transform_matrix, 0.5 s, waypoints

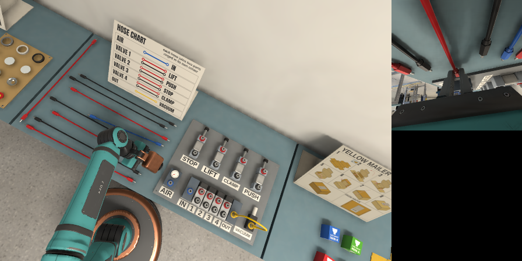R 430 103 26, 18 -61 -77, 96 28 0, 14. Base. Camera 369 -26 961, 33 9 -94, 68 -72 17
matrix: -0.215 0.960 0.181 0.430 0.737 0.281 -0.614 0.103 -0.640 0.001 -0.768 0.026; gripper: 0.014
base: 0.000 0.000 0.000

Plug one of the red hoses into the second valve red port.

matrix: 0.192 0.908 0.371 0.433 0.909 -0.023 -0.416 0.057 -0.369 0.417 -0.830 0.127; gripper: 0.000
